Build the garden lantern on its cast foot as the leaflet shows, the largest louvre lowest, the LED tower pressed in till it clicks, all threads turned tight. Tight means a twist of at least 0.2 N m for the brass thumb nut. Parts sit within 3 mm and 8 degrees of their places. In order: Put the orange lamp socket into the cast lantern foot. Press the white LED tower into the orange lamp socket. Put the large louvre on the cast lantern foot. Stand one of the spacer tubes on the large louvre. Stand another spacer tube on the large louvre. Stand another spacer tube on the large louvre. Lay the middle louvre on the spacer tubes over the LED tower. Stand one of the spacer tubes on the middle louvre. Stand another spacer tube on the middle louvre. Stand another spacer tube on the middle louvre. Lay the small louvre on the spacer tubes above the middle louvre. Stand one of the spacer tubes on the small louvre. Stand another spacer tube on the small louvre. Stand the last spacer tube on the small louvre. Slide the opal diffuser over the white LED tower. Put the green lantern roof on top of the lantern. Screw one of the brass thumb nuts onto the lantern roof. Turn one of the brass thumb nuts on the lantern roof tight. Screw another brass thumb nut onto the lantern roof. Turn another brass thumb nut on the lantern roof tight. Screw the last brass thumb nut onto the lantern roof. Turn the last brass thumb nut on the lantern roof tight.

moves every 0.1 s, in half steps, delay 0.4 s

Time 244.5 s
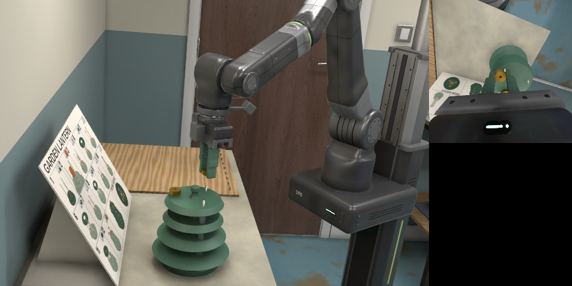C520 R509613519500600501551501414023e576507564

hold
hold
hold
R501498504
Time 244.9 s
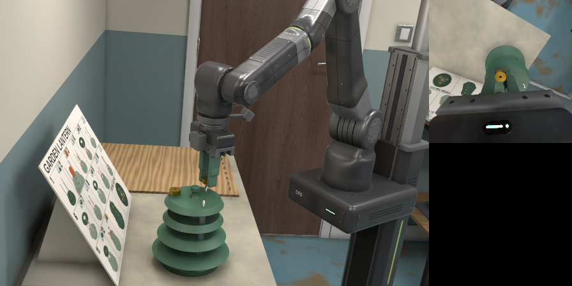C520 R510616517500600500556500417023e574508562

hold
R501498504
hold
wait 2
R502504502
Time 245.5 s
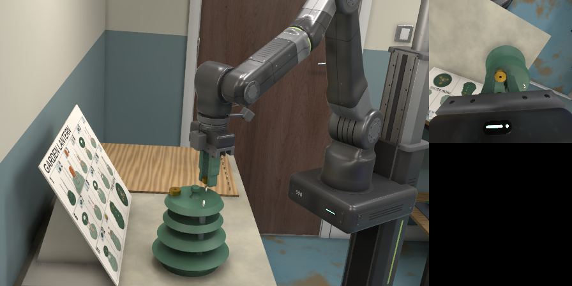C520 R510616518500600500556500417023e574508562

R502508502
R500508502
R500506502
R500506502
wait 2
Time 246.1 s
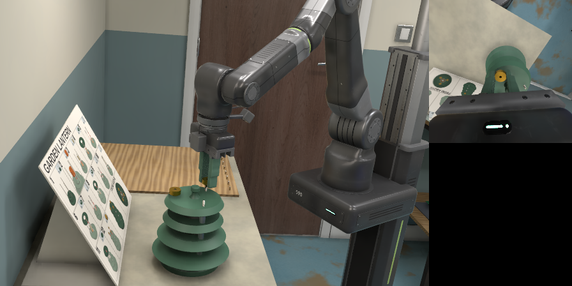C520 R510617518500600500556500417023e574508562

R502498502
R502492502
R500490502
hold
hold
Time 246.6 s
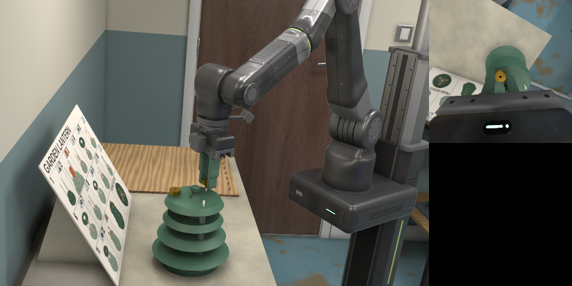C520 R510617518500600500556500417022e574509561

hold
hold
R502498502
hold
hold
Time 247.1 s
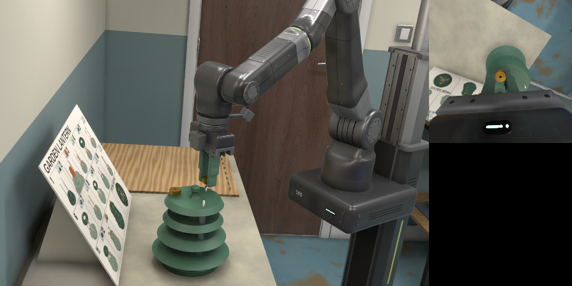C520 R510616518500600500556500417022e574508562

hold
R500502500
R498506498
R498508498
R500508500
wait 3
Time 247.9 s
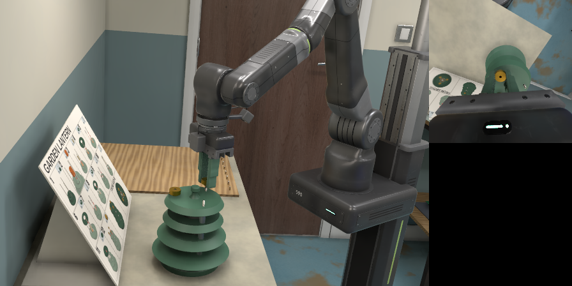C520 R509617517500600500556500417022e574509561

R502504502
R502508502
R500506502
R500502502498508500500
R500500502498548500500
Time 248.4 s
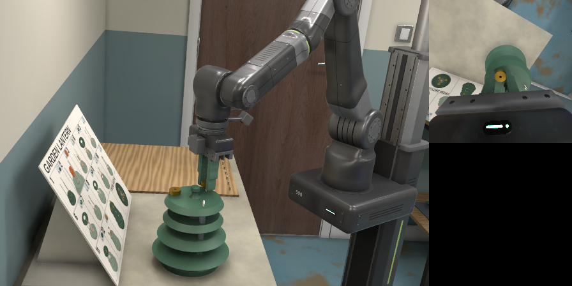C520 R509618517500600500556500417022e573509561

R500500502500588500500
R500500502500606500500
R500500502500610500500
R500500502500612500490
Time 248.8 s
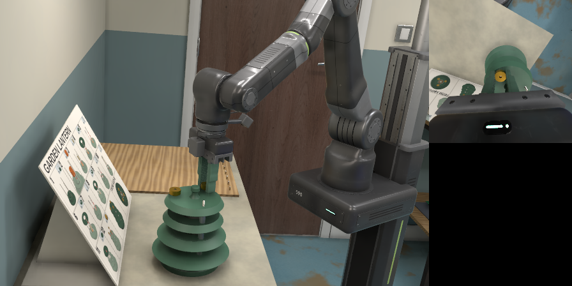C520 R509620517500600500554500416022e573509561

R500500502500612500500
R500500502500612500500
R500500502500612500500
R500500502500610500500
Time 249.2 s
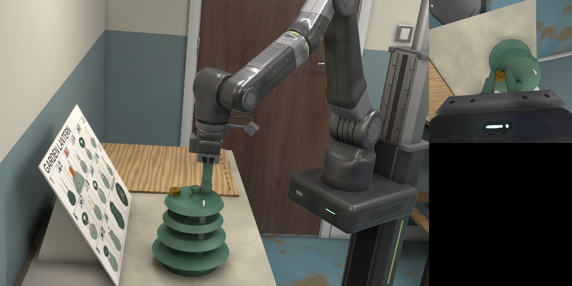C520 R509620517500600500484500401022e573509560

R500500502500610500500
R500500502500612500500
R500500502500612500500
R500500502500610500500
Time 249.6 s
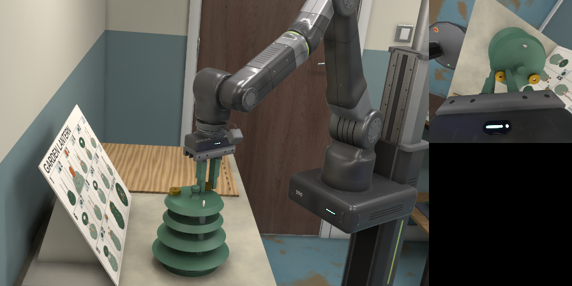C520 R509620517500600500416500446022e573510560

R502500502500610500500
R502500502500612500500
R502500502500612500500
R502500502500612500500
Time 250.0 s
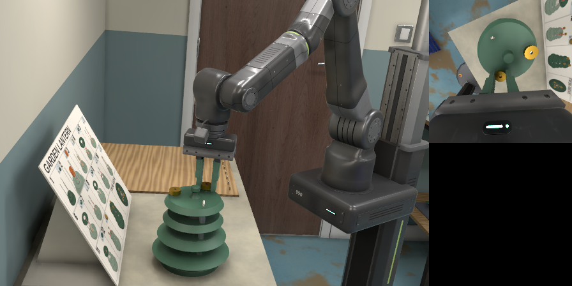C520 R509620517500600500404500526022e573510560

R502500502500612500500
R502500502500610500500
R502500502500610500500
R502500502500612500500
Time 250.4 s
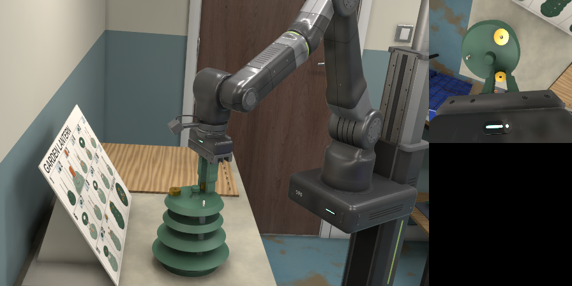C520 R509620517500600500455500589022e573510560

R502500502500612500500
R502500502500612500500
R502500502500610500500
R502500502500610500500
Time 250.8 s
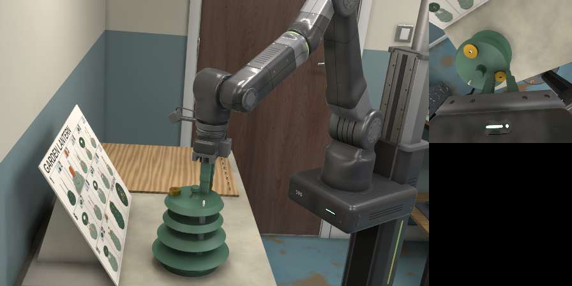C520 R509620517500600500536500593022e573509560

R502500502500612500510
R500500502500612500509
R500500502500596500500
R500500502500518500500
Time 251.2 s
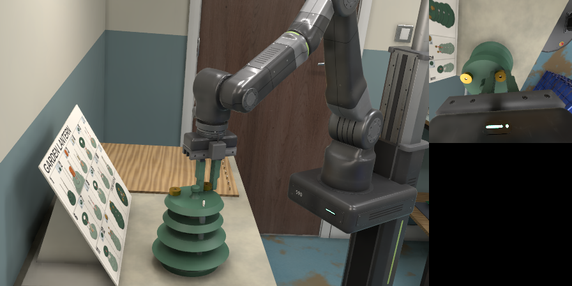C520 R509620517500600500593500536022e573509560

R500500502500436500500
R502498500500396500500
R502498500500388500500
R502498502500388500500
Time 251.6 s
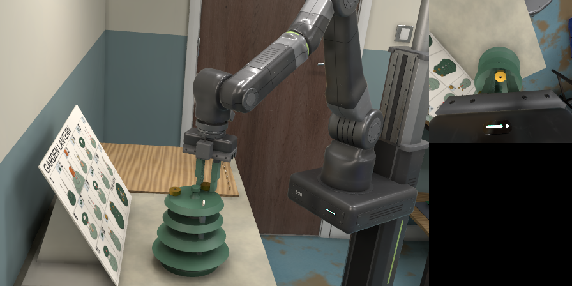C520 R509620517500600500591500458023e573510560

R500498502500388500500
R500498502500388500500
R500498502500390500500
R502498502500390500500
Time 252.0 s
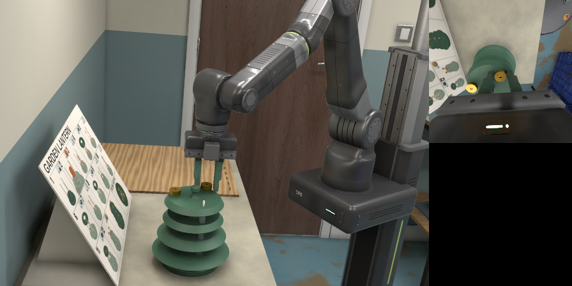C520 R509620517500600500598500520031e573510560

R502498502500388498500
R502500502500388498500
R500500502500390500500
R500498502500390500500
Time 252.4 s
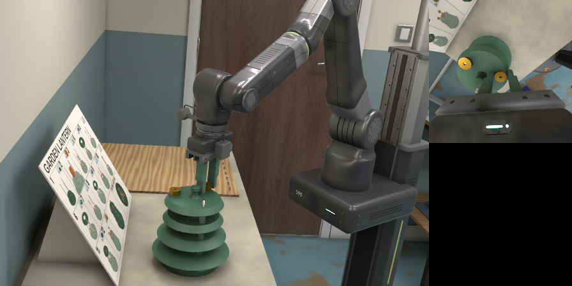C520 R509620517500600500551500586031e573510560

R502498502500388500500
R502498502500388500500
R502498502500388500500
R500498500500390500500
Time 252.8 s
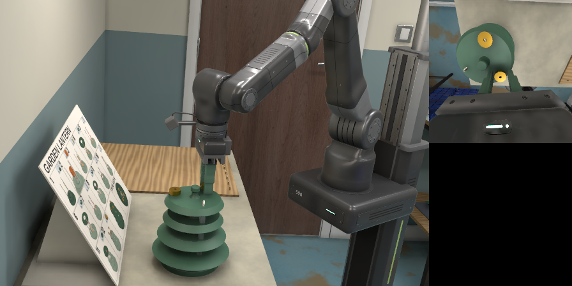C520 R509620517500600500470500595031e573510560

R500500500500390500500
R500500502500388500500
R502498502500388500500
R502498502498390500500
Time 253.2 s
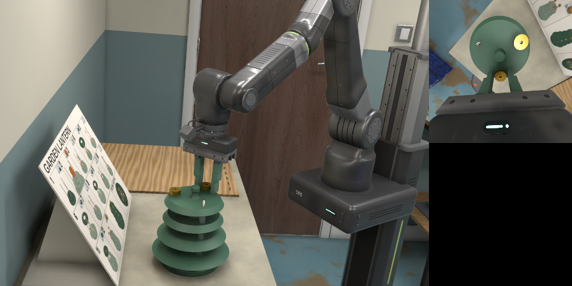C520 R509620517500600500409500541031e573510560

R502498502498390500500
R500498502500388500500
R500498502500388500500
R502500502500388500500
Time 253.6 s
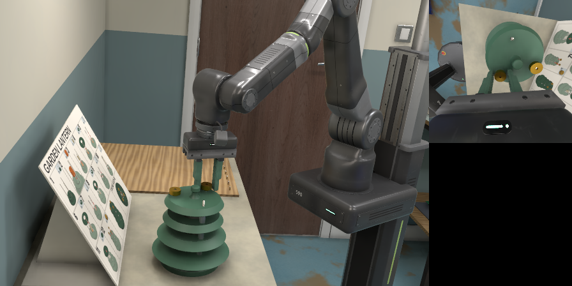C520 R509620517500600500408500460031e573510560

R502500502500390500500
R500498502500390500500
R500498502500396500500
R502498502500434500500
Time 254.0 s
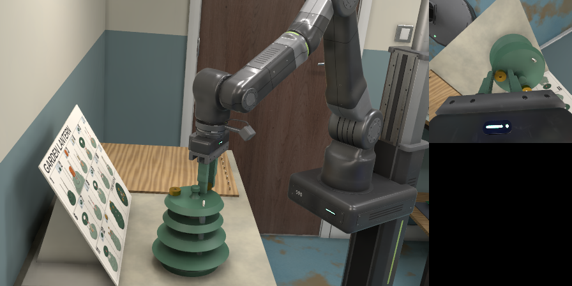C520 R509620517500600500469500405031e573510560

hold
hold
hold
R500498502498546500469
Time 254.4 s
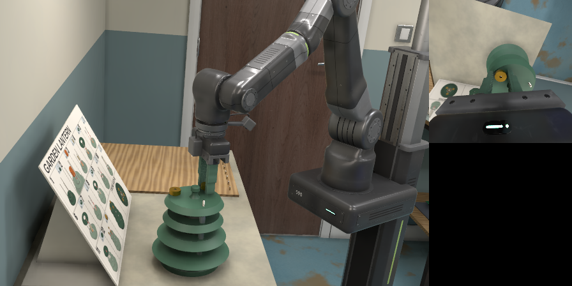C520 R509620517500600500548500412031e573510560

R500498502498592500500
R500498502500610500500
R502500502500612500500
R502500500500612500500
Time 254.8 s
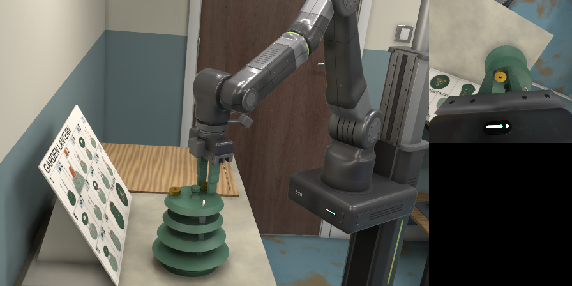C520 R509620517500600500556500417031e573510560

R502500502500612500500
R502500502500610500500
R502500502500610500500
R502500502500612500500
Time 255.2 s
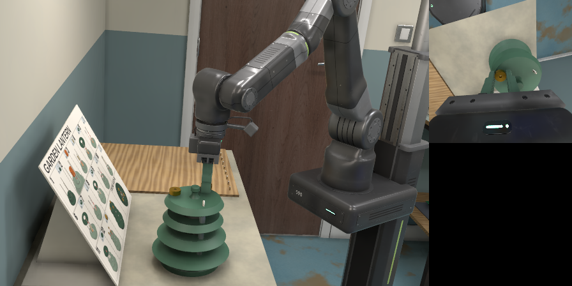C520 R509620517500600500484500401024e573509561

R502500502500612500500
R502500502500612500500
R502500502500610500500
R500500502500610500500
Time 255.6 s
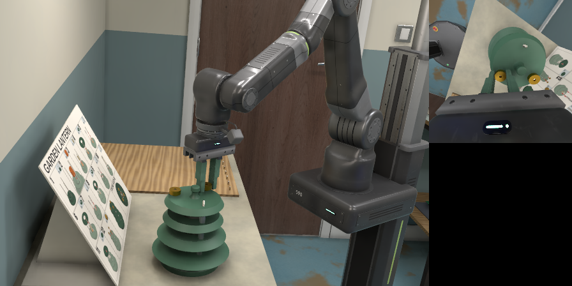C520 R509620517500600500416500445024e573509561

R500500502500612500500
R500500502500612500500
R500500502500612500500
R500498502500612500500
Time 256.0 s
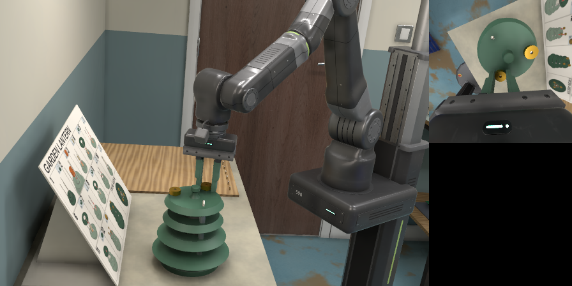C520 R509620517500600500403500526024e573509561

R500498502500610500500
R500498502500610500500
R500498502500612500500
R500498502500612500500
